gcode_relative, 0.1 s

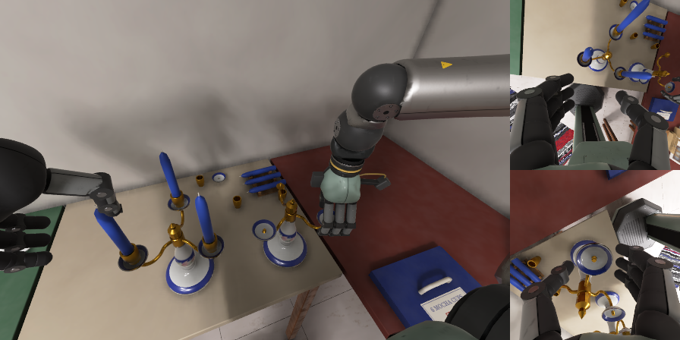R 378 -301 192, -2 2 -100, -94 35 3, 64, tips 0 -42 145, 23 39 146, 0 40 147, -23 38 147. L 351 120 402, 32 -13 -94, 9 -98 17, 64, tips 0 42 145, 23 -40 147, 0 -40 147, -23 -40 147. Base. Camera 133 -29 619, 71 -25 -66, -34 -94 0

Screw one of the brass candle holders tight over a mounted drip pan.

T1 G91 G1 X1.1 Y-0.4 Z12.0 A-0.1 B-0.4 C0.5 S53.5
T1 M100 (thumb) 0.0 4.1 0.0
T1 M100 (middle) 0.0 -1.0 0.0
T2 G91 G1 X0.0 Y0.0 Z0.0 A0.0 B0.0 C0.0 S64.5
